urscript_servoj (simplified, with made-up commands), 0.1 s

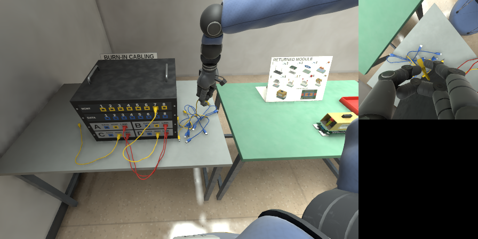R joints 122 45 -123 119 -74 7 39, 694 -302 1083, 10 -9 -99, -50 86 -13, 0, tips 0 -3 171, 15 22 178, -15 -25 119. Torso joints 757. Base. Head -14 46. Camera 135 -26 1573, 67 -16 -73, -24 -97 0
servoj([2.1220, 0.7892, -2.1500, 2.0729, -1.2973, 0.1226, 0.6720])
rq_move(255)
set_thumb([0.000, -0.003, 0.171])
set_index([0.015, 0.022, 0.178])
set_middle([-0.015, -0.025, 0.119])
set_torso([0.757])
set_base([0.000, 0.000, 0.0000])
set_head([-0.2395, 0.8063])

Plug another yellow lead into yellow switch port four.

servoj([2.1561, 0.7721, -2.1633, 2.1087, -1.2913, 0.0268, 0.5250])
set_thumb([0.000, 0.013, 0.161])
set_index([0.015, 0.002, 0.170])
set_head([-0.2379, 0.8057])
